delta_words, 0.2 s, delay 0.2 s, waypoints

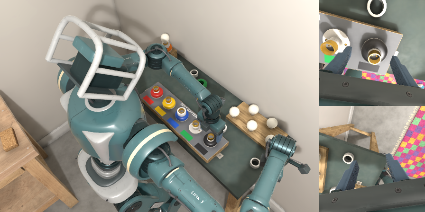R 276 1034 418, 0 100 0, -29 0 -96, 57. L 96 1111 642, 1 100 0, 66 0 -75, 80. Base. Camera 1195, -9 81 58, 99 11 0

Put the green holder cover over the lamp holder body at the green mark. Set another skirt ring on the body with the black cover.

R left 2 down 49 away 58 ccw 29 L left 3 up 15 away 84 ccw 4 B500500500
